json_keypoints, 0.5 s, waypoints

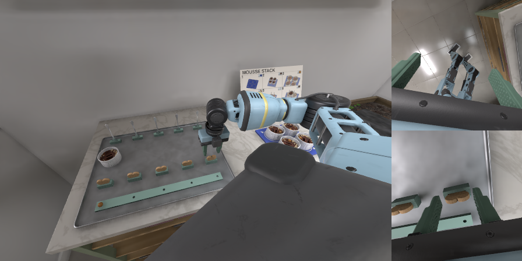R 404 -352 67, 1 -1 -100, -42 -91 0, 51. L 303 332 335, -1 0 -100, 49 -87 -1, 110. Base. Head -39 42. Camera 149 -53 537, 57 -47 -67, -64 -77 0
{"right": {"points": [402.5, -351.2, 186.8, 418.7, -319.8, 66.8, 388.8, -384.0, 66.9]}, "left": {"points": [304.0, 331.7, 455.0, 334.9, 275.4, 334.5, 270.9, 388.5, 335.4]}, "base": [0.0, 0.0, 0.000], "head": [-0.689, 0.733]}

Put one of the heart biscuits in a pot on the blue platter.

{"right": {"points": [401.1, -349.4, 165.3, 416.2, -317.5, 45.3, 386.4, -381.7, 45.3]}, "left": {"points": [304.3, 331.7, 454.7, 335.1, 275.4, 334.3, 271.1, 388.6, 335.2]}}
